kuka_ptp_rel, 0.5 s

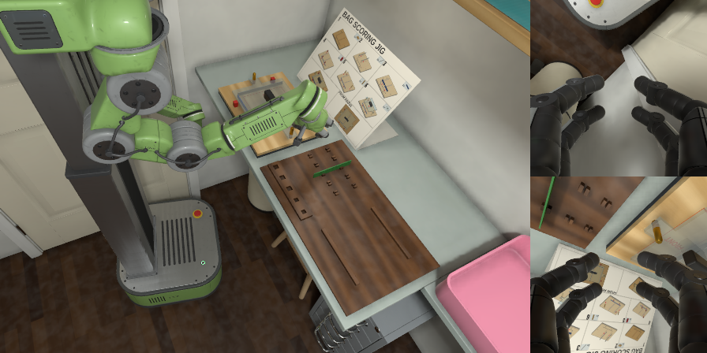R joints -3 -32 83 66 63 -115 -96, 517 -73 1037, 33 44 -84, -80 60 -1, 38, tips 18 -27 146, 18 27 147, -18 27 147, -18 -27 147. L joints 6 -38 18 74 153 63 130, 169 241 601, -2 13 -99, -84 53 9, 29, tips 18 23 147, 18 -22 147, -18 -22 147, -18 23 147. Torso joints 777. Base. Camera 166 -769 1817, 18 55 -81, 98 -20 8

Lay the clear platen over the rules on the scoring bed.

R: PTP_REL {A1 -0.23, A2 0.25, A3 -0.16, A4 -0.16, A5 -0.21, A6 0.21, A7 0.05}
R: GRIP(37.1)
